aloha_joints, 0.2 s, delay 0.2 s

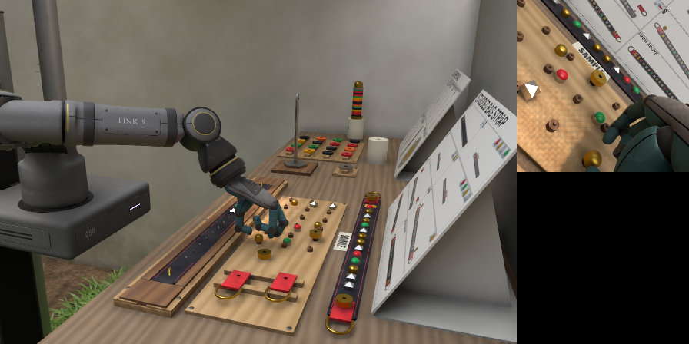R joints 71 76 89 113 -106 57 50, 535 -34 798, 0 0 -100, 100 2 0, 17, tips 14 19 90, 14 60 92, 5 37 62. Torso joints 432. Base. Camera 778 -741 1140, -32 91 -28, 94 33 1
[1.239, 1.334, 1.546, 1.975, -1.846, 0.992, 0.877, 0.21, 0.014, 0.019, 0.090, 0.014, 0.060, 0.092, 0.005, 0.037, 0.062, 0.432, 0.000, 0.000, 0.000]

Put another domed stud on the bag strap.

[1.236, 1.343, 1.521, 1.979, -1.872, 0.974, 0.892, 0.21, 0.014, 0.019, 0.091, 0.014, 0.060, 0.092, 0.005, 0.037, 0.062, 0.432, 0.000, 0.000, 0.000]
